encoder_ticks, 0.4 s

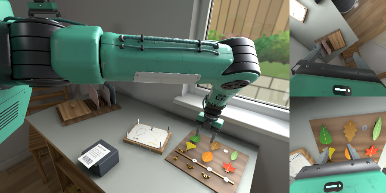R joints 69 86 -111 70 -71 50 13, 383 -758 73, 2 5 -100, -60 -80 -6, 63. L joints 114 16 -93 80 112 -97 65, 606 19 541, 0 0 -100, 0 100 0, 110. Torso joints 821. Base. Camera -252 -444 614, 90 -1 -45, -1 -100 1
2830,3022,786,2846,1245,2619,2198,63,3340,2235,991,2960,3318,939,2783,110,821,0,0,2048

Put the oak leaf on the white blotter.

2830,2960,733,2678,1347,2625,2126,63,3339,2236,991,2962,3317,940,2784,110,822,0,0,2048
